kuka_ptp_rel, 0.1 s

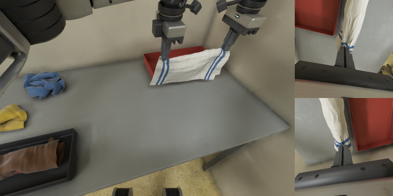R joints 110 38 -109 62 -73 87 -83, 576 -297 187, 8 2 -100, 96 25 9, 2. L joints 104 -5 -95 55 -80 92 -15, 513 -59 187, 9 2 -100, -96 -26 -9, 2. Torso joints 346. Base. Head 0 49. Camera 118 0 417, 66 0 -75, 0 -100 0

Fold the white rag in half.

R: GRIP(0.3)
L: GRIP(0.8)
